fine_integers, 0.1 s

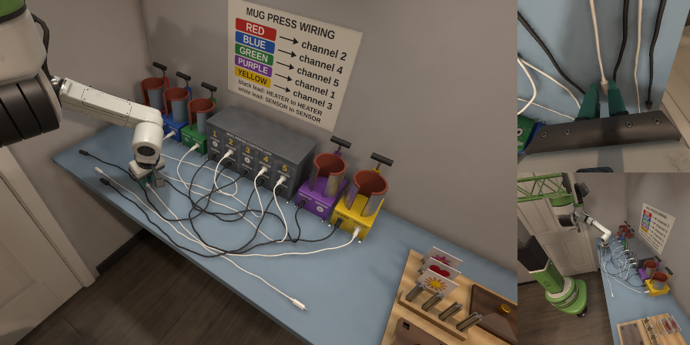R 622 203 19, 5 34 -94, -99 17 1, 19. Base. Camera 228 -443 736, 63 36 -69, 55 -83 8
62184,20277,1930,-18440,21870,3359,1919,0,0,0

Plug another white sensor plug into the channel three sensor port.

62290,20218,1636,-18411,21843,3221,1762,3,1,0
